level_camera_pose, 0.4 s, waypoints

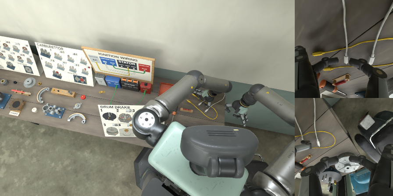R 566 1055 317, -7 99 -14, 74 -5 -67, 23, tips 0 -22 129, 23 101 131, 0 19 131, -23 102 130. L 423 1183 456, -17 99 -2, 52 7 -85, 23, tips 0 21 129, 23 -98 133, 0 -20 131, -23 -103 129. Base. Camera 1208, 0 93 38, 100 0 0
R641764329493599486574495433023t500500500i500500500m500500500r500500500 L606796364483599498552507415023t500500500i500500500m500500500r500500500 B500500500

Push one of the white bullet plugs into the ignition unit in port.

Ri500503497 L607803363483598499551508414024i500496496r500499500
